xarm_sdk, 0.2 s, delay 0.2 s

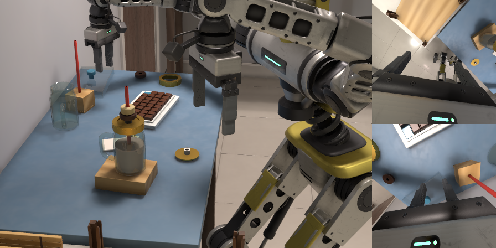R 410 -462 101, 0 1 -100, 78 63 1, 40. L 420 320 296, 0 0 -100, 0 -100 0, 110. Base. Camera 830 1187 762, -34 -82 -45, -92 38 0
right.set_servo_cartesian([410.2, -462.2, 101.4, 179.7, -0.2, 129.1])
right.set_gripper_position(312)
left.set_servo_cartesian([420.1, 319.8, 295.8, 180.0, 0.0, 0.0])
left.set_gripper_position(850)
base.move(0.0, 0.0, 0.0)

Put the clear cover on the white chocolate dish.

right.set_servo_cartesian([428.7, -548.6, 90.4, 179.7, 0.0, 124.9])
base.move(-0.2, 0.0, 0.0)
